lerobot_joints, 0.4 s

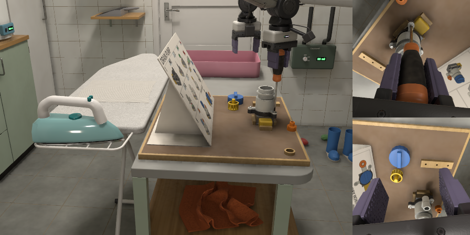R joints 60 41 -77 85 -112 81 75, 560 -260 218, 0 0 -100, -52 -85 0, 70. L joints 82 -7 -116 102 77 -67 -80, 311 -123 231, -1 0 -100, 22 98 0, 29. Torso joints 601. Base. Camera -378 854 523, 72 -59 -38, -64 -77 -1
{"right_j1.pos": 59.8, "right_j2.pos": 40.8, "right_j3.pos": -76.8, "right_j4.pos": 84.7, "right_j5.pos": -111.9, "right_j6.pos": 80.9, "right_j7.pos": 74.6, "right_grip.pos": 74, "left_j1.pos": 82.3, "left_j2.pos": -6.7, "left_j3.pos": -116.1, "left_j4.pos": 102.1, "left_j5.pos": 76.9, "left_j6.pos": -67.2, "left_j7.pos": -79.5, "left_grip.pos": 31, "t1.pos": 601.0, "forward.pos": 0.0, "left.pos": 0.0, "turn_left.pos": 0.0}

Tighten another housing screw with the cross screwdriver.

{"right_j1.pos": 59.9, "right_j2.pos": 40.8, "right_j3.pos": -76.7, "right_j4.pos": 84.7, "right_j5.pos": -111.8, "right_j6.pos": 80.9, "right_j7.pos": 74.6, "right_grip.pos": 74, "left_j1.pos": 85.6, "left_j2.pos": -8.4, "left_j3.pos": -118.9, "left_j4.pos": 102.5, "left_j5.pos": 78.7, "left_j6.pos": -63.5, "left_j7.pos": -119.6, "left_grip.pos": 0, "t1.pos": 600.6, "forward.pos": 0.0, "left.pos": 0.0, "turn_left.pos": 0.0}
